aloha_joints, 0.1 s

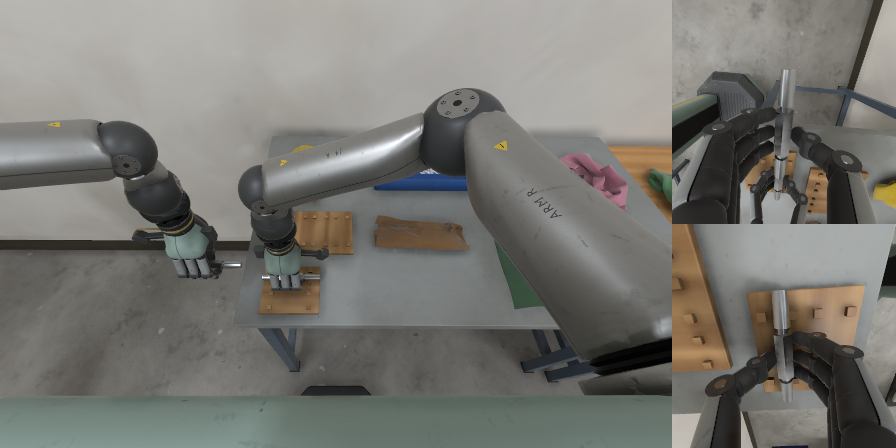R joints 90 -10 -114 84 -66 2 4, 429 113 28, 0 0 -100, -100 -1 0, 16, tips 0 -16 144, 23 17 146, 0 17 146, -23 17 146. L joints 104 56 -120 122 -71 -2 -26, 427 285 99, -1 0 -100, 100 1 -1, 16, tips 0 16 144, 23 -17 146, 0 -17 146, -23 -17 146. Torso joints 811. Base. Head 0 54. Camera 128 3 667, 58 0 -81, 0 -100 0
[1.823, 0.974, -2.088, 2.124, -1.243, -0.031, -0.458, 0.13, 0.000, 0.016, 0.144, 0.023, -0.017, 0.146, 0.000, -0.017, 0.146, -0.023, -0.017, 0.146, 1.570, -0.172, -1.987, 1.473, -1.157, 0.035, 0.073, 0.13, 0.000, -0.016, 0.144, 0.023, 0.017, 0.146, 0.000, 0.017, 0.146, -0.023, 0.017, 0.146, 0.811, 0.000, 0.000, 0.000, -0.001, 0.949]

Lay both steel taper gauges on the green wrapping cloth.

[1.824, 0.981, -2.085, 2.125, -1.235, -0.033, -0.472, 0.01, 0.000, 0.000, 0.137, 0.023, -0.009, 0.143, 0.000, -0.007, 0.143, -0.023, -0.007, 0.142, 1.600, -0.161, -1.959, 1.502, -1.181, 0.051, 0.087, 0.01, 0.000, 0.001, 0.136, 0.023, 0.006, 0.142, 0.000, 0.008, 0.143, -0.023, 0.006, 0.142, 0.811, 0.000, 0.000, 0.000, -0.003, 0.949]
